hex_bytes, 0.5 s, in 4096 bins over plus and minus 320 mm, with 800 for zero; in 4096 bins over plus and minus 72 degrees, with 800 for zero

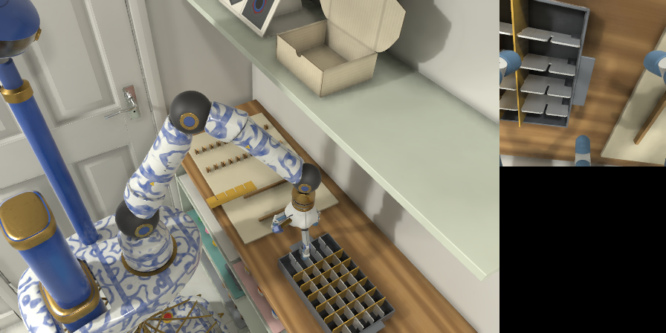R 127 1023 712, -1 100 2, -19 -2 98, 123, tips 0 -70 147, 60 34 147, -61 35 147. Base. Camera 1126, -1 72 70, 100 1 0

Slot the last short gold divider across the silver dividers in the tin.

8D093180582080094A5E180083D8007987C380085D7CA800800800800
